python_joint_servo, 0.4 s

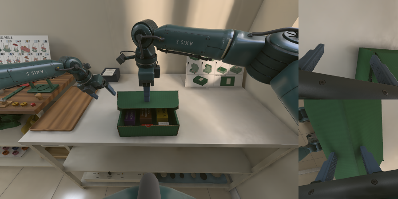R joints 105 10 -92 79 -78 93 -22, 482 9 210, 5 -1 -100, 100 2 5, 49. L joints 101 47 -108 82 -76 56 30, 596 231 119, 31 -30 -90, -8 -95 29, 96. Torso joints 338. Base. Head 0 39. Camera 115 0 478, 78 0 -63, 0 -100 0
right.servo_j([1.838, 0.172, -1.605, 1.377, -1.360, 1.623, -0.381])
right.gripper.move(0.049)
left.servo_j([1.764, 0.817, -1.891, 1.440, -1.322, 0.972, 0.520])
left.gripper.move(0.096)
torso.move(0.338)
base.move(0.000, 0.000, 0.000)
head.move(-0.001, 0.681)

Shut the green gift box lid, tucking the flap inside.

right.servo_j([1.829, 0.196, -1.623, 1.460, -1.403, 1.579, -0.327])
right.gripper.move(0.055)
left.servo_j([1.618, 0.455, -1.802, 0.883, -1.131, 1.132, 0.319])
head.move(-0.002, 0.681)
